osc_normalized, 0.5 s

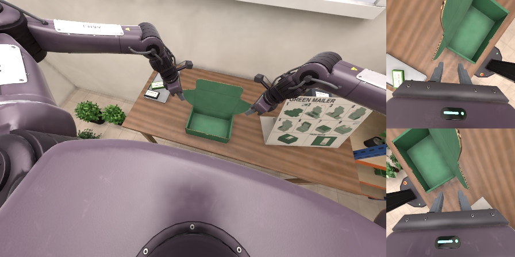R 507 -147 1043, 12 25 -96, 91 -41 1, 36. L 499 191 1043, 13 -24 -96, -89 -45 -1, 36. Base. Camera 114 17 1559, 39 12 -91, 28 -96 0

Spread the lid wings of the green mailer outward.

[0.237, 0.024, 0.098, -0.104, 0.035, 0.562, 0.35, 0.232, -0.008, 0.091, 0.089, 0.033, -0.557, 0.35, 0.000, 0.000, 0.000]
